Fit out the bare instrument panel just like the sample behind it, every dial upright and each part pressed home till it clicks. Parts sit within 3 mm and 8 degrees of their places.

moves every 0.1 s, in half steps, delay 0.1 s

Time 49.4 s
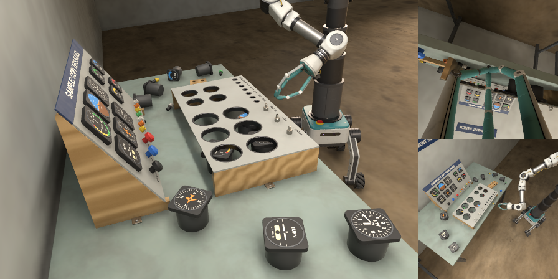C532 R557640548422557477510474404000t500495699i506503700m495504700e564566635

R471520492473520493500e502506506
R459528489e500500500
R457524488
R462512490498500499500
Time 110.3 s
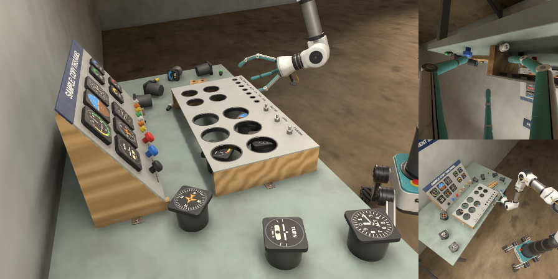C532 R532629573414537534453463420109t500439700i553531700m447530699e585518583

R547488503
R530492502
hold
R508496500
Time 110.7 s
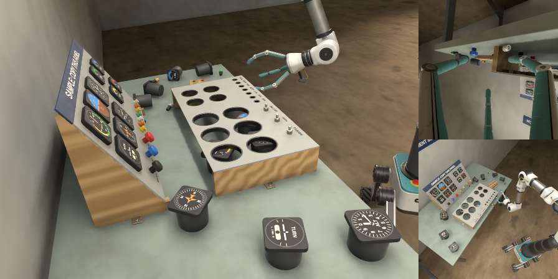C532 R539627573414537534453463420109t500439700i553531700m447530699e585518584

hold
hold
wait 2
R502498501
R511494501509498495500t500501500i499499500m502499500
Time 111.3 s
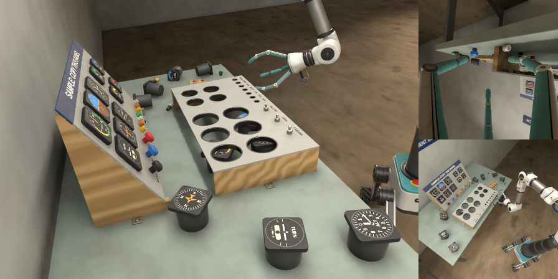C532 R539627573414537534453463420109t500439700i553531700m447530699e585518584

R528486502523494487500t500508500i490494500m511494500
R545476504539490478500t500502500i498499500m502499500
R559470501554486470500t500505500i497498500m503498500
R560468499561482465500t500505500i496498500m504498500
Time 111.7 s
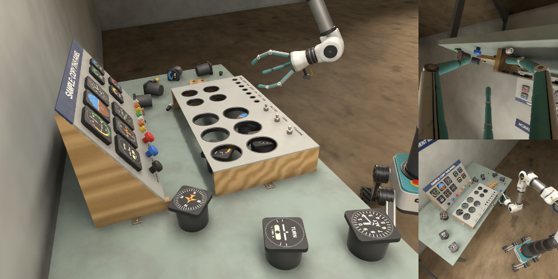C532 R545625574416539537454483413099t500443700i548528700m452527699e585516585

R557472494560482464500t500505500i496498500m504498500
R545478489554484465500t500505500i496497500m504498500
R530484483547486469500t500505500i496497500m504498500
R515490475542486473500t500505500i496497500m504498500
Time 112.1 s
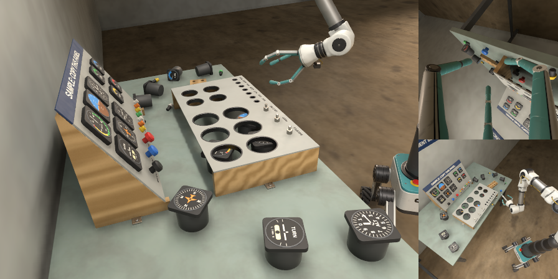C532 R553622573420543542463520409085t500451700i543524700m458524699e585514585

R505494467542486473500t500505500i496498500m504497500
R501496462542486471500t500505500i495498500m504497500
R499496463538486472500t500505500i495498500m504498500
R496500466538486472500t500505500i496497500m504498500
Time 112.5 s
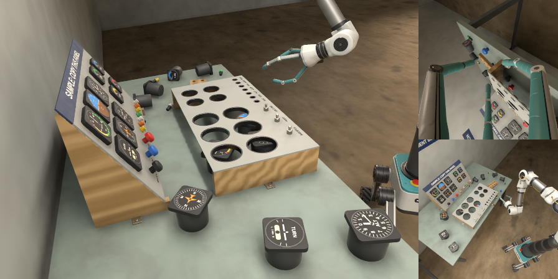C532 R553621567423545546475546414072t500458700i537522700m463521700e585515583

R488506468539484470500t500505500i496497500m504498500
R476516469544480464500t500509500i492495500m508495500e495508474
R465524466550476456500t500503499i496498499m503498499
R457532469553474453500t500510498i487493497m513493497
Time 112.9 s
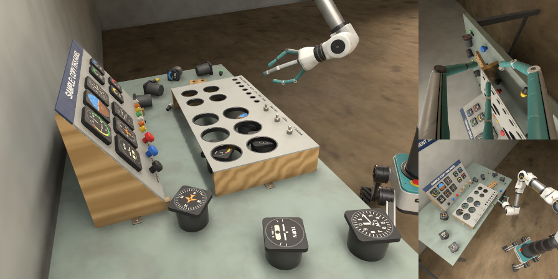C532 R550624563427548549495568427056t500466699i530517699m470517699e584517580

R454536470552474451500t500504500i497498500m503498500
R455536476549476454500t500508501i495497501m506497501
R456532479543480460500t500503501m502499502
R461532487536482466500t500505500i496498500m507496500
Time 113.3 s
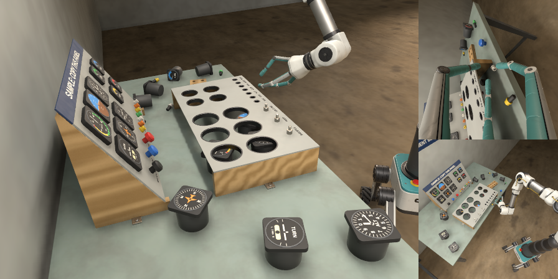C532 R543630558433551555523583450040t500474700i523513699m477513699e583520574

R462530497528486473500t500505500i496498500m504498500
R468526503521488479500t500505500i496498500m504497500
R477516507t500504500i496498500
R488508503507496494500t500506498i493496498m508495498
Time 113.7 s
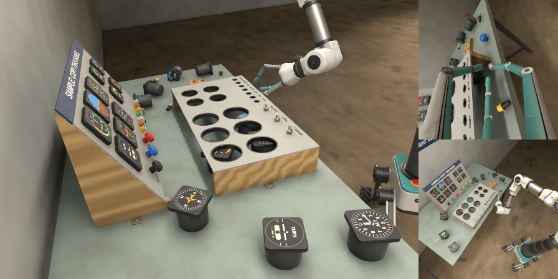C532 R537635558436552557537586464028t500480699i518511699m482510699e583523571

R496502501t500513496i485491495m516491494
R501500502t500499501i501500501m499501501
hold
hold
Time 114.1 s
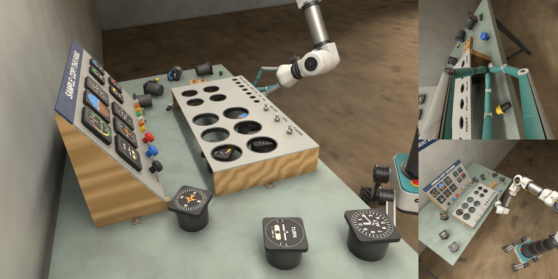C532 R536636558437552557538586465021t500483699i515508699m486508699e583523570

Rt500498500
hold
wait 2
R486512517500498500500
R472528531
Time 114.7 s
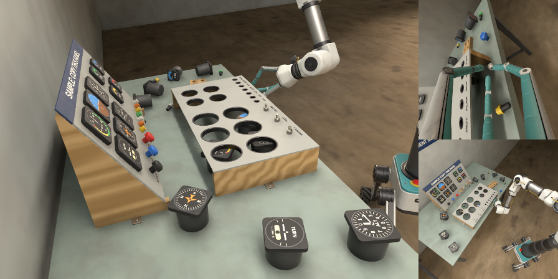C532 R536636559436552557538586465025t500481699i517509700m484509700e583523570

R465536537
R470534532500498500500
R481528520
R491522513
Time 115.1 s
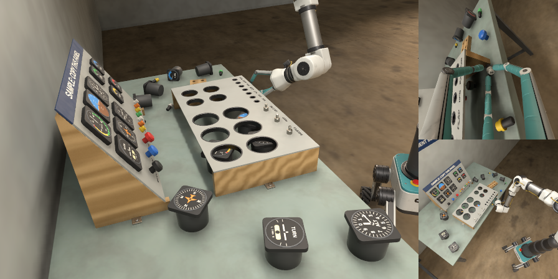C532 R530642564436551557538586466025t500481699i517509700m484509700e584526570

R500518506
R501512502e500506485
Ri500501500
Rm500503500
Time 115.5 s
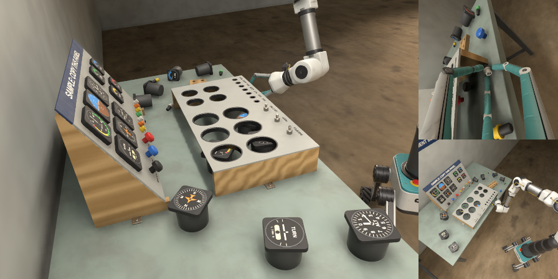C532 R530645564436552557538586466024t500481699i517506699m484506699e584527568

Ri500504500m499504500
Rt500502500i497502500m503502500
Rt500505500i496501501m504501501
Ri496501501
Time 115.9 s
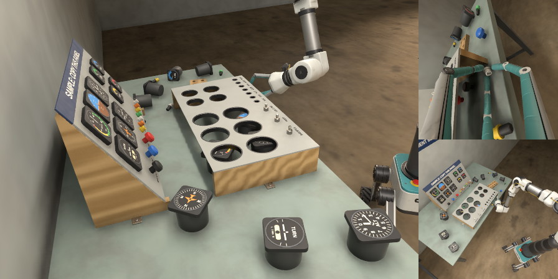C532 R530645564436552557538586465019t500483699i515505699m485506699e584527568

Rt500505500i495501500m505500500
Rt500499500i495500500m505500500
Ri495499500m501502500
Rt500506498i496499498m505499498
Rt500513496i489496495m513495495
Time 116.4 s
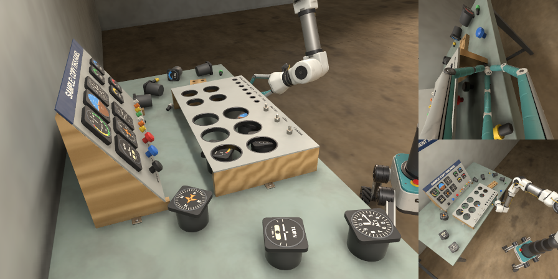C532 R530645564436552557538586465014t500485699i511505699m487505699e584527568

Rt500518494i482491492m521491492
Rt500518494i480490492m521490491
Rm521489491
Rt500516495
R504500501
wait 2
R515468495496504501500
R527436492490508503500
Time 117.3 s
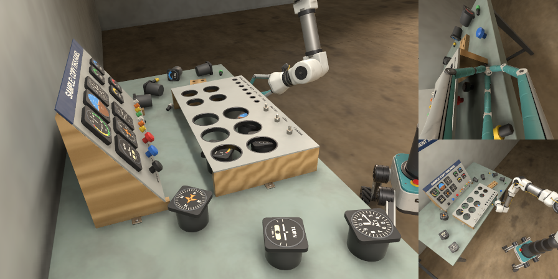C532 R530645564436551557538586466012t500487699i511505699m488505699e584526568

R535416492479516508500
R541414498470524513500t500512496i480489491m522488491
R547414503459534518500
R552412508452540522500
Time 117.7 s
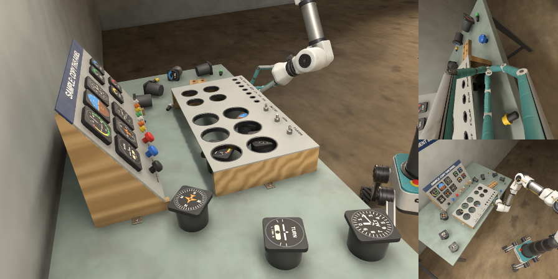C532 R535633563439555556531582452010t500489698i511504699m489505699e583517578

R557408508445546527500
R562406511443548527500
R562406511441550526500i479490491m522489490
R561406509441550526500
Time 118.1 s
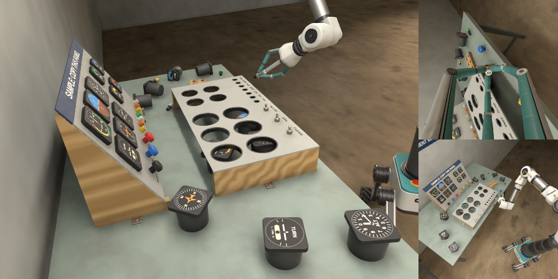C532 R544620564444564552505566425010t500489698i511504699m489505699e587505592

R560408507441552526500e545442595
R557412504441552526500e550452594
R553418497441552526500e553466587
R546428493445552525500
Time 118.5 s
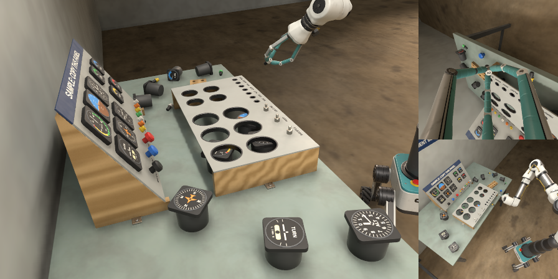C532 R554606565448573544474536410010t500489698i511505699m489505699e594497608

R535444484450548521500
R522462475457542517500t500511496i478491490m522490490
R508478464462538513500
R499488454465540510500
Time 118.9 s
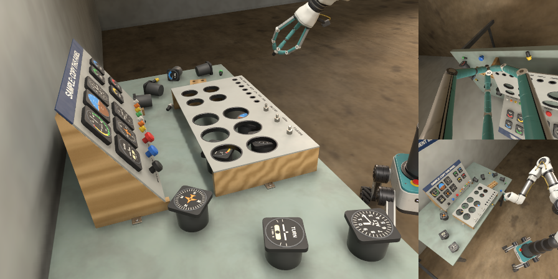C532 R559598562450579536448506415010t500489698i511505699m489505699e599495615

R494494445463542509500
R493496440462546507500
R491496442464544506500
R487498450468540505500
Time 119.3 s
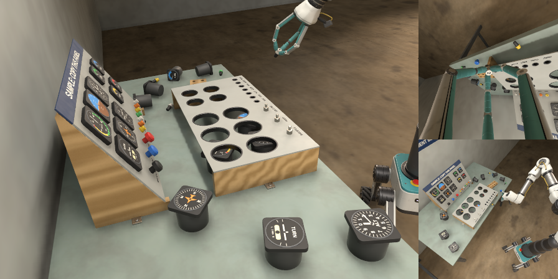C532 R558597553454583531429487431010t500489698i510505699m489505699e598498613

R475506451466544506500
R458514450464552506500
R441526449460560506500e481530470
R425534449457566504500
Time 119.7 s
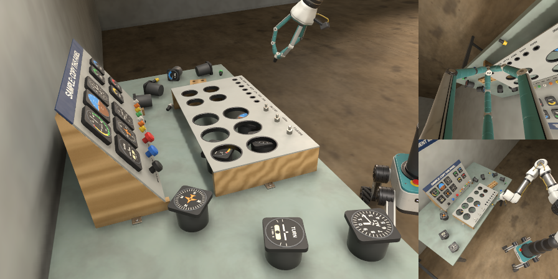C532 R554599544459588526414474455010t500489698i510505699m489505699e595501609

R413540453455568503500m523491490
R406542457457568502500
R411542459459564502500
R419540465463558502500t500510497i478492491
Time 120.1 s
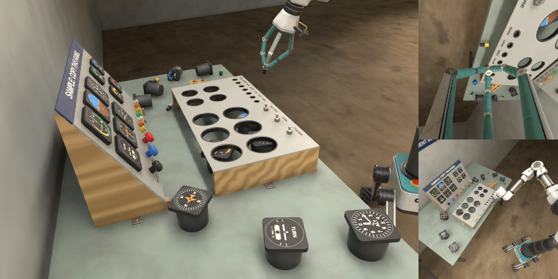C532 R540606536467593519406467498010t500490698i511505699m489505699e591505603

R436540473470546503500
R451538481478534502500
R469530488486522502500
R485518492492512500500
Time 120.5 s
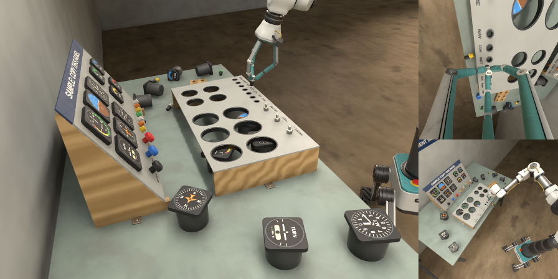C532 R530614531471595512409469527010t500489698i510505699m489505699e589506597

R495508497
R500502500498502501500
hold
hold
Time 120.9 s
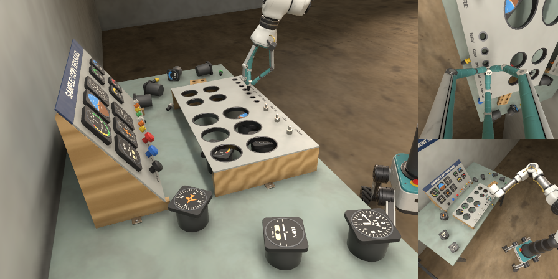C532 R528616530471595510410469531010t500489698i510505699m489505699e588506597

hold
R498502501494496487500t500512496i474490488m527489487
R494508500491494476500t500513495i473489487m529488486
R491516498491494476500t500514495i472489487
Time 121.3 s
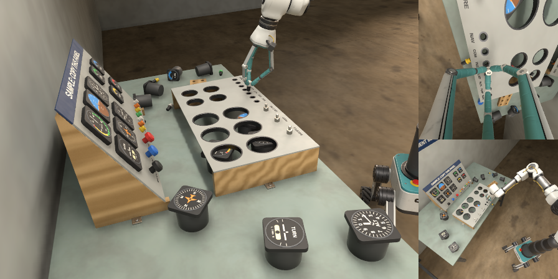C532 R528617530476597508408475531010t500489698i510505699m489505699e588506596

R495524497493496483500m528489487
R499534498
R502542501
R502546501
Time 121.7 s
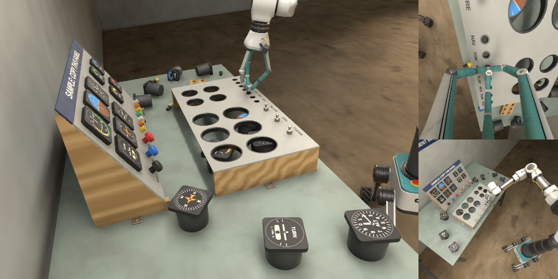C532 R527622529483598505406483530010t500490698i510505699m489505699e587507593

R502544501
R503536503t500516493i477487489m526486488
R501532502
R501520502
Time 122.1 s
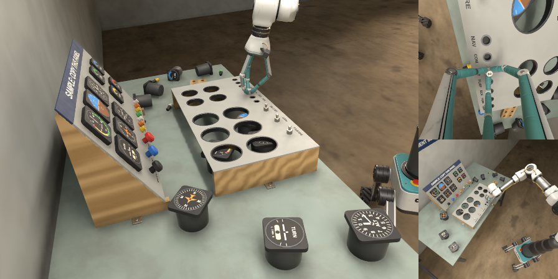C532 R528624529482598504406482530009t500492696i510507698m488507698e586507591

R499508502
R499496502
R501486502
R501486502
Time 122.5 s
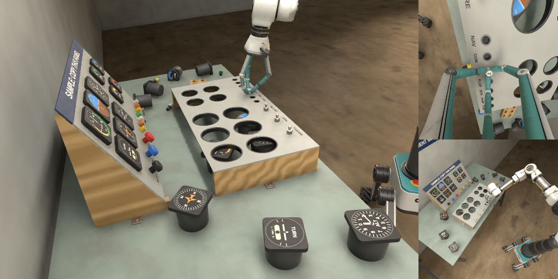C532 R527624529483598505406483530009t500491696i510505698m488505698e587507592

Rt500517495m525487490
hold
hold
hold
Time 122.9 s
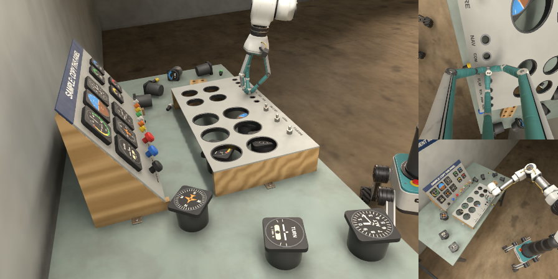C532 R527624529484599505406483530010t500490698i510505698m488505699e587507592

hold
R502492501t500509497i488494496m513494495
R502496501t500500499i499500500m501500500
Rt500499500i501500500m499500500
R503490503t500499500i501501500m499501500
R505470503t500499500i501501499m499501499
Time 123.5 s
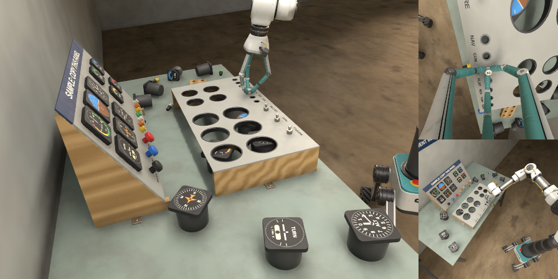C532 R527623529483598505406483530014t500488698i512505699m486505700e587507593

R505448503t500501499i499500499m501500499
R504436501t500495500i504503500m495503500
R505436503t500492501i507505501m494505501e509502516
R502454501t500492501
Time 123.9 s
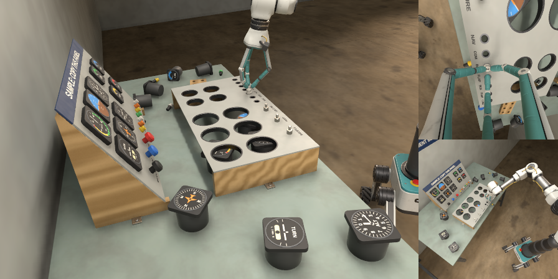C532 R527616529483598505406482530020t500484698i514507698m484507699e588506596

Rt500496501m498503500
Rt500498501
hold
Ri501501500
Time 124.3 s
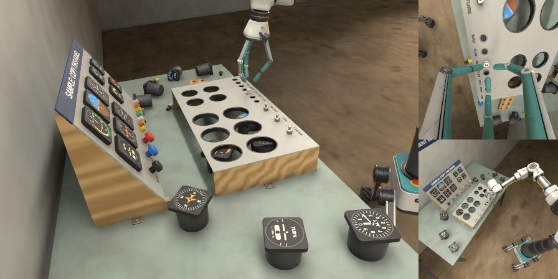C532 R527612529483598505406483530031t500478700i519510699m480511699e589506597

hold
R504496501 B501500497
B501501489
B501502478
B501503467
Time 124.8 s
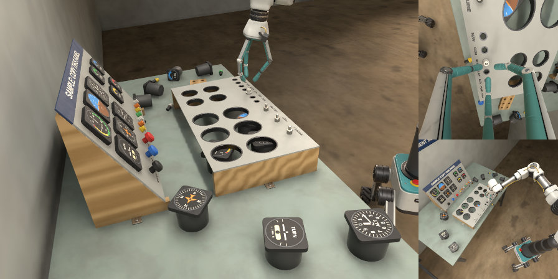C532 R527612533483598505407483532032t500478700i520511699m480511699e591506601

B501503456
B501503446
B501504437
B502504431
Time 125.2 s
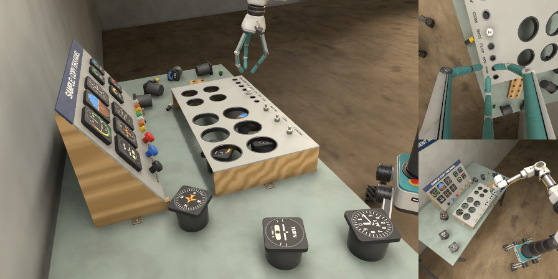C532 R528612560484598508412482544032t500478700i520511699m480511699e602506621

B502505426
B502505422
B502505420
B502505421
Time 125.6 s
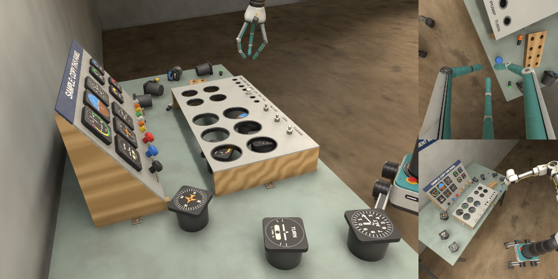C532 R537612603486598511424483563032t500478700i520511699m480511699e623506646

B502505423
B502504427
B502504432
B501504439
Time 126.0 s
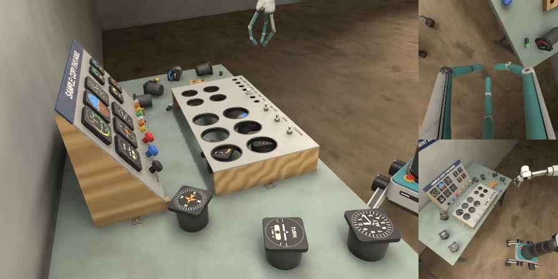C532 R556612642489598513440483578032t500478700i520511699m480511699e648506664

B501503448
B501503458
B501502469
B501501480
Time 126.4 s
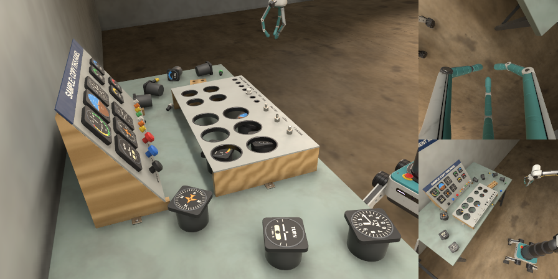C532 R573612665491598515452483586032t500478700i520511699m480511699e665506673

hold
hold
hold
hold
